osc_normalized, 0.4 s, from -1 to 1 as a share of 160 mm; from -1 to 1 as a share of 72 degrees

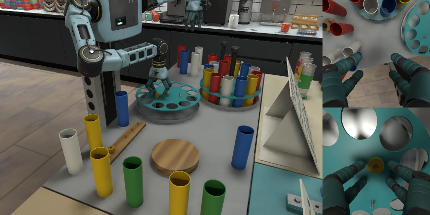R 371 -73 86, 0 0 -100, -95 -30 0, 38, tips 19 -27 131, 19 27 131, -19 26 131, -19 -26 131. L 348 272 331, 0 0 -100, -5 -100 0, 50, tips 19 33 131, 19 -33 131, -19 -33 131, -19 33 131. Base. Camera 969 -907 593, -50 71 -50, 82 58 0

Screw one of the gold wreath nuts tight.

[-0.052, -0.075, 0.001, 0.000, -0.002, 0.626, 0.34, 0.000, 0.000, 0.000, 0.000, 0.000, 0.000, 0.000, 0.000, 0.000, 0.000, 0.000, 0.000, 0.000, 0.000, 0.000, 0.000, 0.000, 0.000, 0.10, 0.000, 0.000, 0.000, 0.000, 0.000, 0.000, 0.000, 0.000, 0.000, 0.000, 0.000, 0.000, 0.000, 0.000, 0.000]
